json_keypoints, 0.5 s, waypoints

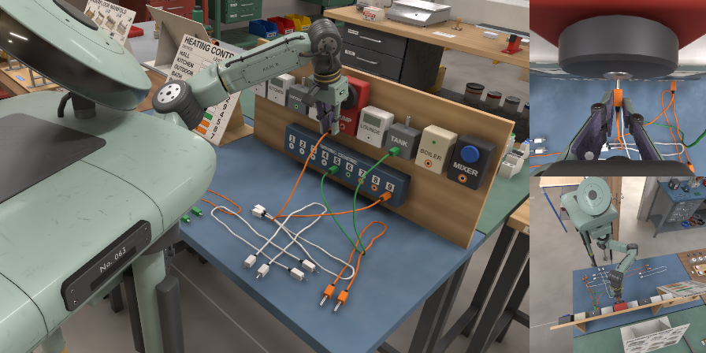R 779 -173 1065, 28 -9 -95, -33 -95 0, 14. Base. Camera -258 -466 1558, 78 35 -52, 44 -90 5
{"arm": {"points": [745.1, -162.1, 1180.0, 784.8, -157.3, 1065.6, 773.8, -189.3, 1065.4]}, "base": [0.0, 0.0, 0.000]}

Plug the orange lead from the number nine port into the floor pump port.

{"arm": {"points": [765.5, -169.6, 1180.3, 803.1, -171.4, 1066.0, 796.5, -190.4, 1065.9]}}
